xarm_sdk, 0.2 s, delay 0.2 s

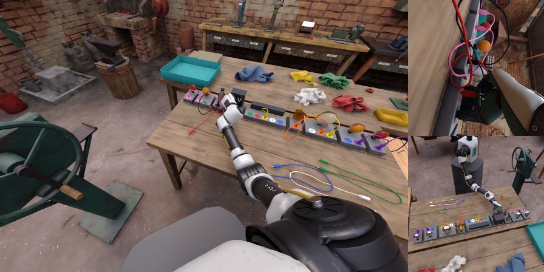R 663 -483 865, 38 -79 -48, 92 33 18, 0, tips 14 38 105, 19 55 108, 7 44 67, -10 42 58, -21 40 53. Base. Camera 99 -34 1390, 57 -27 -77, -39 -92 3
arm.set_servo_cartesian([663.4, -483.5, 865.1, 159.1, 59.4, 91.7])
arm.set_gripper_position(0)
arm.move_thumb(14.3, 38.4, 105.0)
arm.move_index(18.8, 55.0, 107.9)
arm.move_middle(6.7, 43.7, 66.6)
arm.move_ring(-10.0, 42.2, 58.4)
arm.move_little(-21.5, 40.0, 53.5)
base.move(0.0, 0.0, 0.0)

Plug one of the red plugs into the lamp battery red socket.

arm.set_servo_cartesian([660.7, -483.4, 848.1, 160.0, 59.4, 92.4])
arm.move_thumb(19.0, 38.0, 106.4)
arm.move_index(18.7, 55.4, 108.0)
arm.move_middle(6.2, 42.7, 73.6)
arm.move_ring(-9.9, 41.2, 64.5)
arm.move_little(-20.9, 39.5, 58.8)
